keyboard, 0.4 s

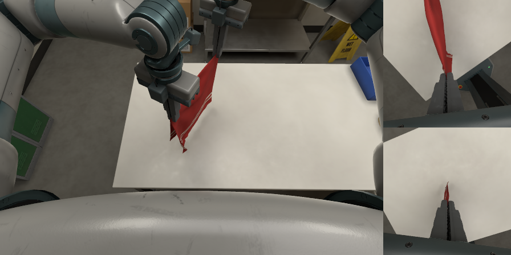R 87 431 504, 0 100 1, 87 1 -49, 2. L -50 431 255, 0 100 0, 87 0 -49, 2. Base. Head 0 63. Camera 1564, 0 89 45, 100 0 0

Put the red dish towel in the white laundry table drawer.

R> d36 r12 s23 e12 x1 L> a13 r12 w14 e12 x1
